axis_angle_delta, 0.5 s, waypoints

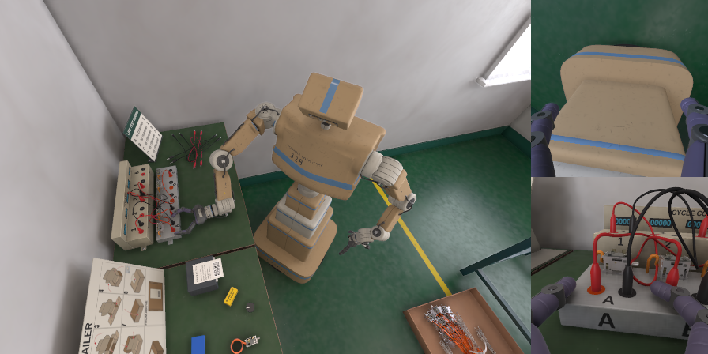R 586 -400 842, 82 -56 -3, -56 -83 -1, 78, tips 0 -54 142, 0 41 142. L 26 314 501, -13 -23 -96, 99 7 -15, 126, tips 0 75 146, 0 -74 147. Base. Camera 789 223 1890, -51 -33 -80, -57 82 2

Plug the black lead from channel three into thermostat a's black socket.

right position: 0.2 -0.5 0.1; rotation: -0.43 -0.11 -0.90 0.2; gripper: 8.3; thumb: 0.0 1.4 -0.3; index: 0.0 2.2 -0.6
left position: 0.0 0.0 0.0
base: 0.0 0.0 0.0
